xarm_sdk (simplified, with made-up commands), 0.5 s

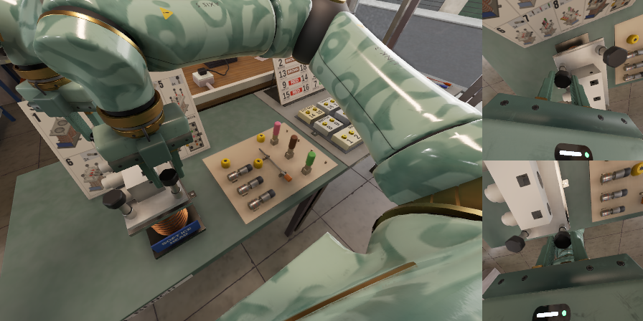R 385 -37 245, 1 0 -100, 0 -100 0, 30. L 574 55 244, -1 0 -100, -54 -84 0, 30. Base. Camera 151 -42 515, 54 -35 -76, -54 -84 0
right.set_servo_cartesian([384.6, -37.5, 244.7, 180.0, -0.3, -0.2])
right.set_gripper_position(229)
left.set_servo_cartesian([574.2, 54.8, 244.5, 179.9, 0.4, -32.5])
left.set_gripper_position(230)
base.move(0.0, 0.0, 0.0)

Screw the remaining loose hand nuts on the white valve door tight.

right.set_servo_cartesian([383.5, -36.8, 246.1, 180.3, 0.4, -63.0])
right.set_gripper_position(154)
left.set_servo_cartesian([575.9, 56.5, 244.8, 179.8, -0.5, -96.4])
left.set_gripper_position(159)
base.move(0.1, 0.1, 0.0)
